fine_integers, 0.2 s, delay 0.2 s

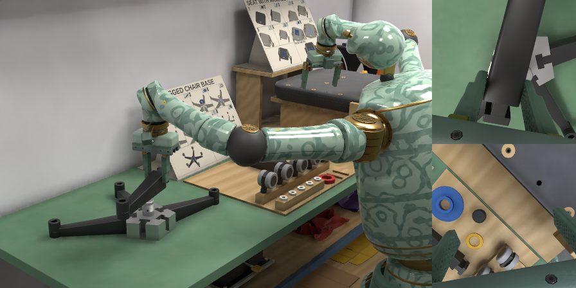R 477 -330 274, 18 -14 -97, -64 -77 0, 110. L 578 474 170, 0 -1 -100, 98 19 0, 39. Base. Camera -337 1619 758, 51 -80 -32, -84 -54 0
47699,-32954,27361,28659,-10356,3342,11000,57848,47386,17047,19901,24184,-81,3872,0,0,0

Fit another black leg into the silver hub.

47696,-32955,27356,28654,-10356,3333,11000,58745,53128,10903,17258,26188,47,0,-1,-25,0
